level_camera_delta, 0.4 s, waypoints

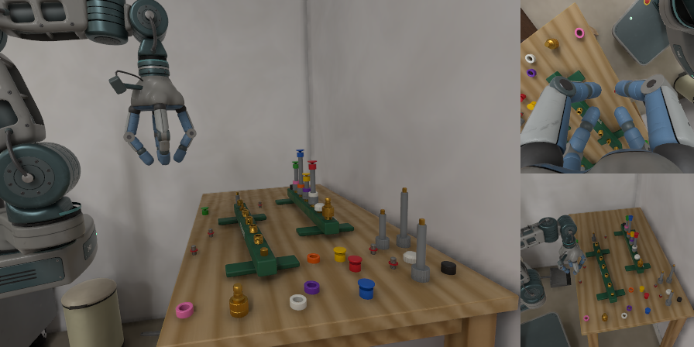R -207 47 606, 0 100 0, -39 0 92, 35, tips 0 -25 158, 29 0 158, 0 29 158, -29 0 158. Base. Camera 1150, -1 16 99, 100 6 0

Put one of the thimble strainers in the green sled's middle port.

R500499502500500500487t500505499i491500498m500491498r509500498
